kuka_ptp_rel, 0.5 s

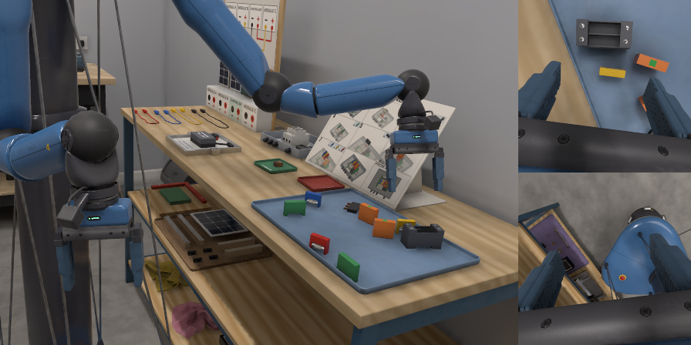R joints 11 -13 127 0 -107 -138, 359 -268 54, 11 -2 -99, -79 -61 -8, 94. L joints 18 37 68 18 -95 104, 675 340 119, 26 -24 -94, -86 -50 -11, 91. Torso joints 762. Base. Camera 888 -737 472, -47 82 -32, 85 52 8

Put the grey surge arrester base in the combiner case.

L: PTP_REL {A1 -3.81, A2 7.83, A3 -20.52, A4 -0.23, A5 10.04, A6 6.60}
